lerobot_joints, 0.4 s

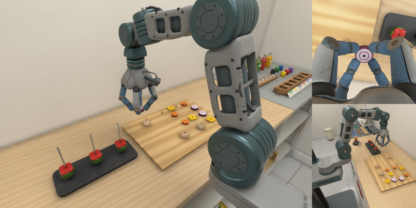R joints -4 0 13 96 1 71 -48, 604 41 158, 0 0 -100, 62 79 0, 33, tips 0 -26 156, 26 0 156, 0 26 156, -26 0 156. Torso joints 581. Base. Camera 115 343 516, 67 -53 -52, -62 -78 -1
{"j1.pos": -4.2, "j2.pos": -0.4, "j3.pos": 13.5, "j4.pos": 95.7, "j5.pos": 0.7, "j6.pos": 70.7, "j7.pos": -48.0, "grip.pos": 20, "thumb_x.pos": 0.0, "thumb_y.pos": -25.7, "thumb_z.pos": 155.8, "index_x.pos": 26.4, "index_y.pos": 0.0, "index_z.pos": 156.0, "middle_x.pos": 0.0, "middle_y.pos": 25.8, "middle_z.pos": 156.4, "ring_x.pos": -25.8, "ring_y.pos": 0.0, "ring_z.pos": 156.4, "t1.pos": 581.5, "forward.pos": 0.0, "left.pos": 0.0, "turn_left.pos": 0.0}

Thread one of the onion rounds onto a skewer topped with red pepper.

{"j1.pos": -14.4, "j2.pos": 0.0, "j3.pos": 14.6, "j4.pos": 88.5, "j5.pos": 0.0, "j6.pos": 76.8, "j7.pos": -37.7, "grip.pos": 11, "thumb_x.pos": 0.0, "thumb_y.pos": -17.2, "thumb_z.pos": 152.5, "index_x.pos": 10.4, "index_y.pos": -1.0, "index_z.pos": 150.1, "middle_x.pos": 0.0, "middle_y.pos": 10.2, "middle_z.pos": 149.2, "ring_x.pos": -9.8, "ring_y.pos": -1.0, "ring_z.pos": 149.4, "t1.pos": 581.7, "forward.pos": 0.0, "left.pos": 0.0, "turn_left.pos": 0.0}
